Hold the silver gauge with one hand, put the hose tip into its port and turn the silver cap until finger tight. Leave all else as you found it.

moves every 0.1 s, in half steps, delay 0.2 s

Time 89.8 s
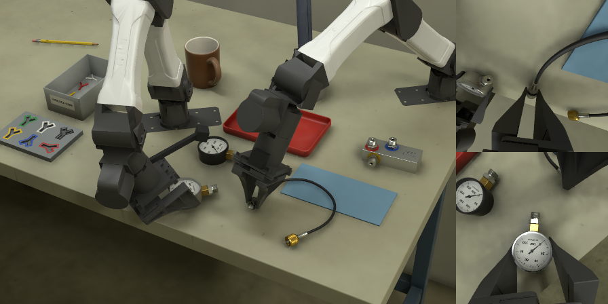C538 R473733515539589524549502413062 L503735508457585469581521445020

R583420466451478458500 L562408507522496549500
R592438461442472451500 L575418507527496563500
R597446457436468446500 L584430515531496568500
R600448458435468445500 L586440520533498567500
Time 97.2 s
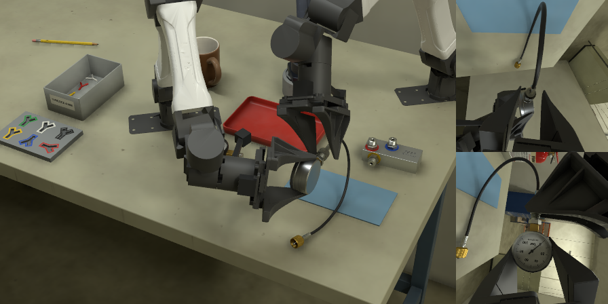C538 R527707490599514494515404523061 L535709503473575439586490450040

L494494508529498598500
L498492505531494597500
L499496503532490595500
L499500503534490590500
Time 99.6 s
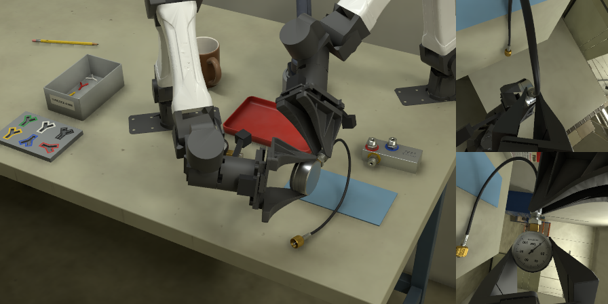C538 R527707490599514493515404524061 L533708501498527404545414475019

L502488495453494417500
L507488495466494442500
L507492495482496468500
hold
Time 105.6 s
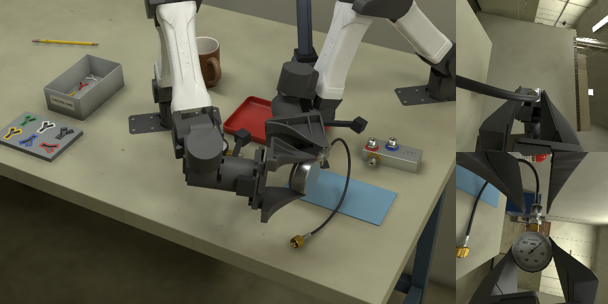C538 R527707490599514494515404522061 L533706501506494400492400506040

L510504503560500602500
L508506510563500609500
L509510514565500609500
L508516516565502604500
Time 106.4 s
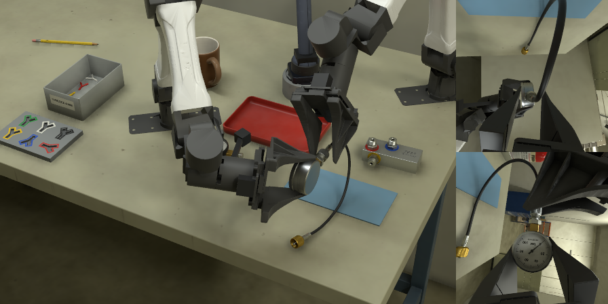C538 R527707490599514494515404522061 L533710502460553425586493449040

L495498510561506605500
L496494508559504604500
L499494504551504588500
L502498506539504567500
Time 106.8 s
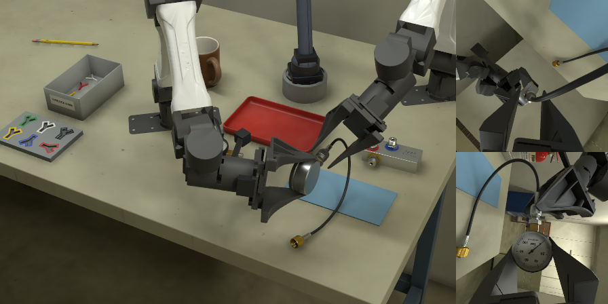C538 R527707490599514494515404522061 L532709504423535447559571461040

L503502503523504541460
L503504503511502519500
L501504502
hold
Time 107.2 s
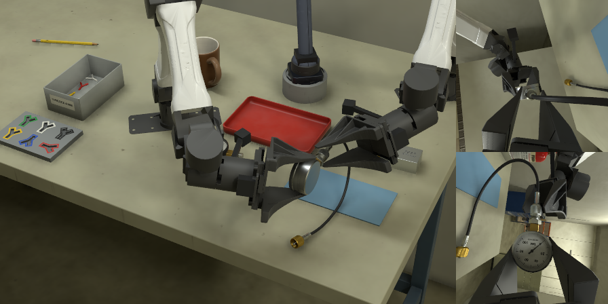C538 R527707490599514494515404523061 L532708505413516453530592475019

L500504500494500489500
L497498499484498474500
L499498496468496448500
L501498496455494421500
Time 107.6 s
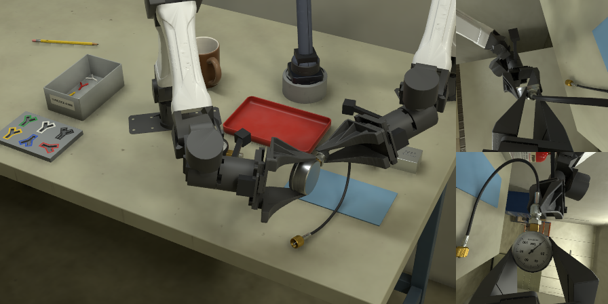C538 R527707490599514494515404523061 L531708505414520452537588471019

L502500495444494403500
L506500494441492396500
L507502491441492394500
L509504488440492392500
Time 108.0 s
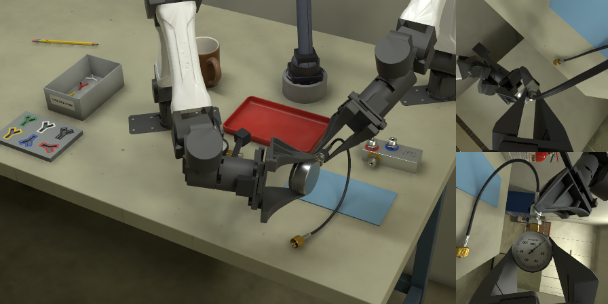C538 R527707490599514494515404522061 L532709504438547438578536449019

L507502489441494394500
L506498487439494395500
L504496488438494393500
L503496490438494393500
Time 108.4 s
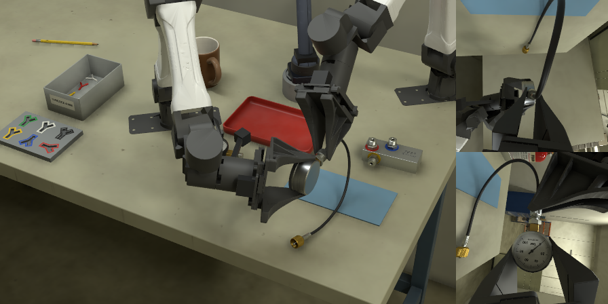C538 R527707490599514494515404522061 L533709502478547415575452455019

L499494490437496395500
L493490492437496395500
L495490493443496408500
L500488494459496432500
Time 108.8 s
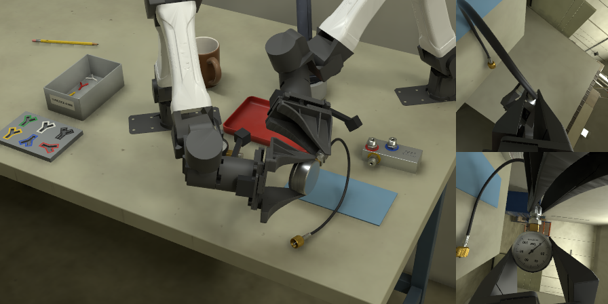C538 R527707490599514493515404522061 L533707501505511401518402490019

L502492493474498456500
hold
hold
L506498494
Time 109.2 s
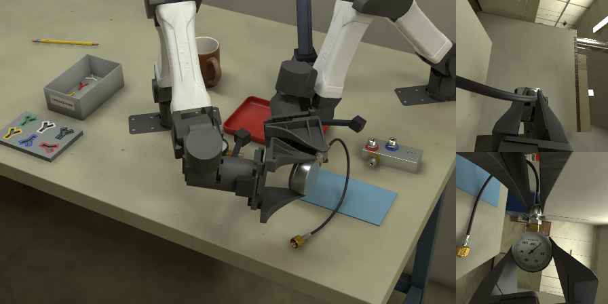C538 R527707490599514493515404522061 L533705500507489401485402510019

hold
L506498494497498499521
hold
hold
L502500495500500500500
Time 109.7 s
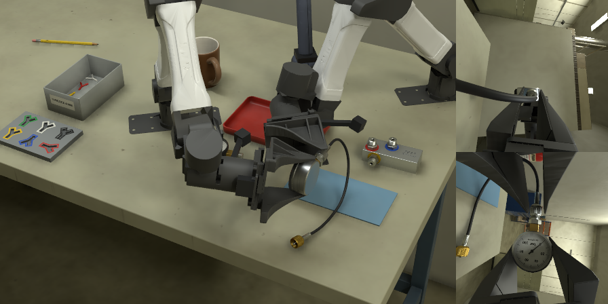C538 R527707490599514493515404522061 L533705500507488401484402511040

L501502497506502511500
L502504499518502527500
L506502500532502554500
L508502499547502583500
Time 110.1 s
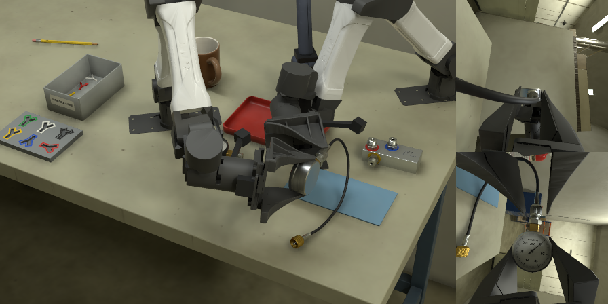C538 R527707490599514493515404522061 L532706500506494400492400506040

L508504504558502602500
L510506509564500607500
L509510514566500606500
L506514517565502604500
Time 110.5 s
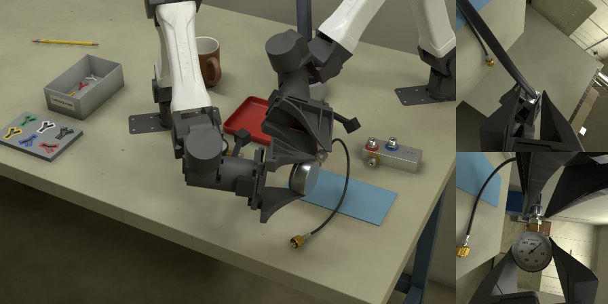C538 R527707490599514493515404522061 L533707500495531405553420471040

L501510515564504607500
L494500513560504608500
L491496512560504608500
L491498512562504607500
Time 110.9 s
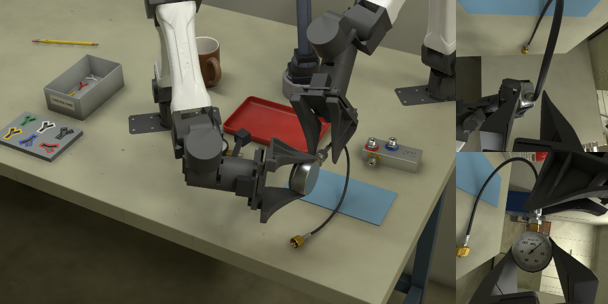C538 R527707490599514493515404522061 L533709502460553425586493449040

L494500508561504605500
L498494507558504602500
L499496504550506591500
L504500505539504567500
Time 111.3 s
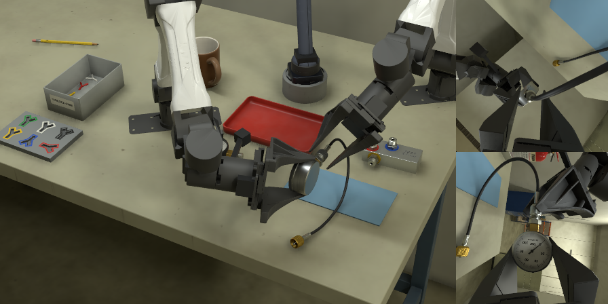C538 R527707490599514493515404522061 L531709504420530448552577464040

L505502502524502538460
L503502501511502517500
hold
R504480511
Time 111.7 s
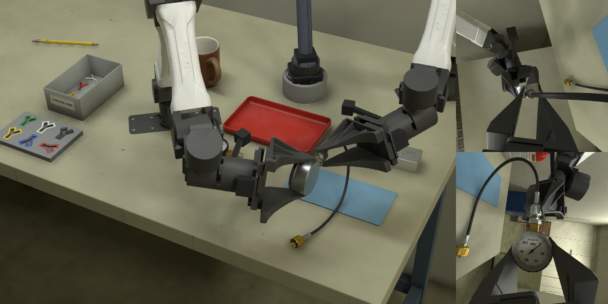C538 R527707490599514493515404522061 L532708504413516453531592475019

L498504501495500491500
L496498501484500474500
L497498499468496448500
L499498498452494420500
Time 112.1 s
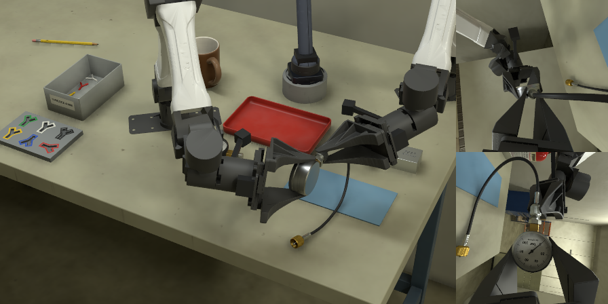C538 R527707490599514493515404522061 L531708504415523452541586469019

L501500497443494401500
L504500494439494395500
L506502494441496394500
L507504491440496392500
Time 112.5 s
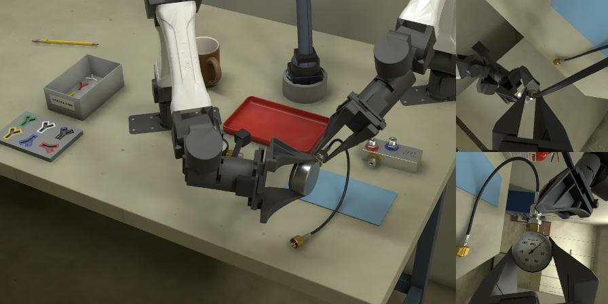C538 R527707490599514493515404523061 L532709503443550434582525449019

L507502491440496392500
L507500489440494392500
L507498489440496392500
L503500490439496390500
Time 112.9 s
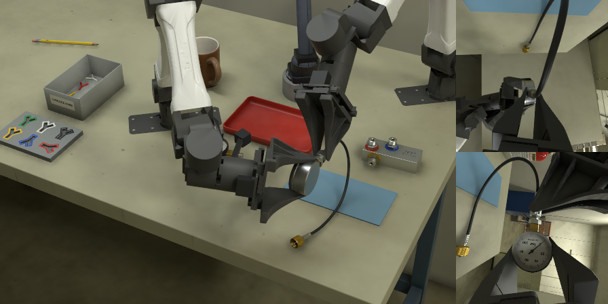C538 R527707490599514493515404522061 L533709502484544412572444458019

L499498492437498391500
L495494493437498391500
L498492494445496405500
L501492496460496429500
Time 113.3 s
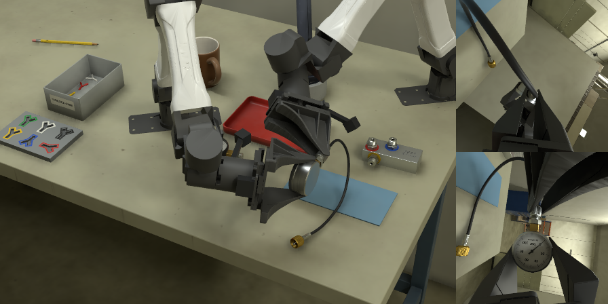C538 R527707490599514493515404522061 L533707500505511401519402491019

L505494496476496456500
L505496496488498479500
hold
L507500495
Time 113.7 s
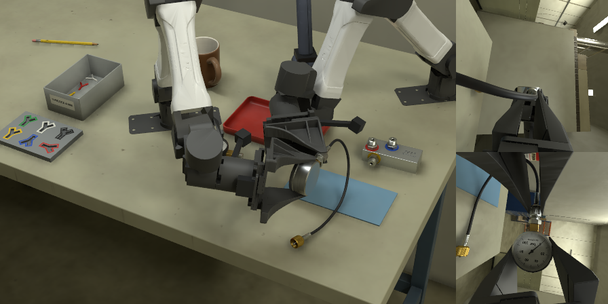C538 R527707490599514493515404522061 L532706500506489401485402510019

hold
L507500495500498500521
hold
hold
hold
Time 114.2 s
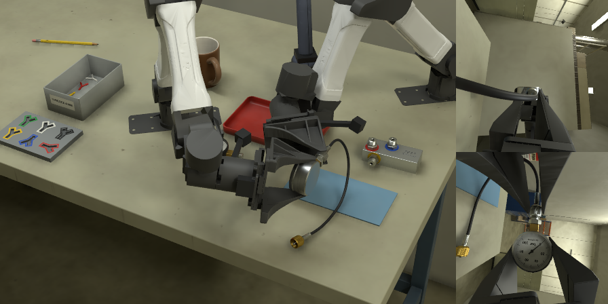C538 R527707490599514493515404522061 L532706500506488401485402511040

L508500497505498509500
L506502500516500526500
L508504499532502554500
L512502498547502583500
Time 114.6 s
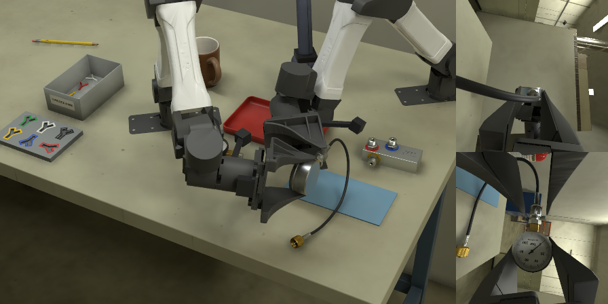C538 R527707490599514493515404522061 L532706500506494400492401506040

L510502505558502602500
L508504510563500609500
L507510514566500606500
L504514516565502604500
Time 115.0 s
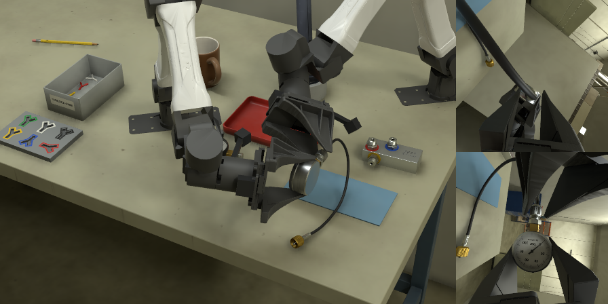C538 R527707490599514493515404522061 L533707500491536407560427467040

L499510515563504605500
L494500513562504607500
L493496511560504608500
L493498509559504606500
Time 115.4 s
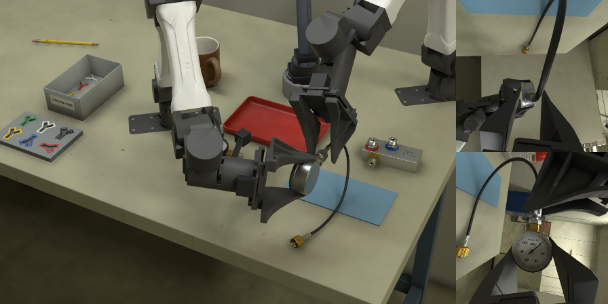C538 R527707490599514493515404522061 L532709502454553428586504449040

L494500508561506605500
L496494506559506604500
L499494504551504590500
L502500506538504565500
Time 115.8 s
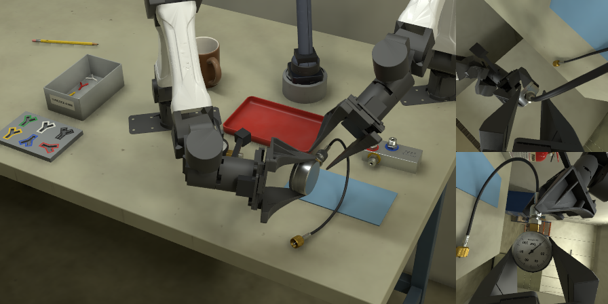C538 R527707490599514493515404522061 L531709503422534447558571461040

L503502503523502541460
L501504504511502517500
hold
hold
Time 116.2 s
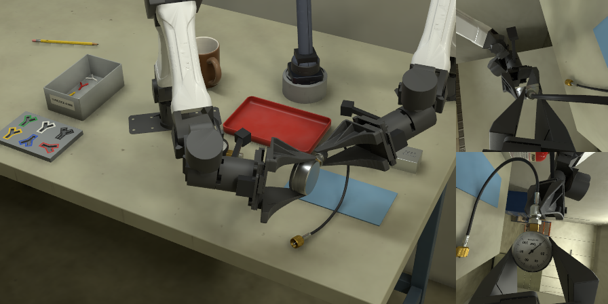C538 R527707490599514493515404522061 L531708504413516453531592475019

L499504503497500491500
L496498501484500474500
L497496497469498449500
L501498496455496421500
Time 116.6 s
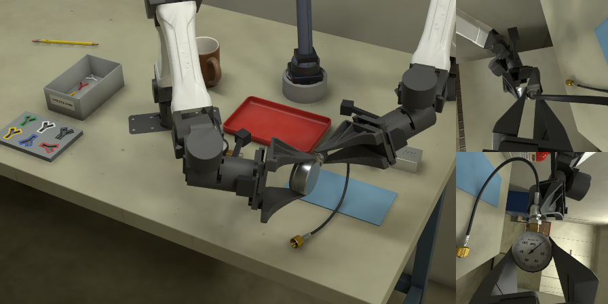C538 R527707490599514493515404522061 L531708504415520452537588471019

L502498495444494403500
L507498495439494395500
L508500493439494395500
L508502493440494392500
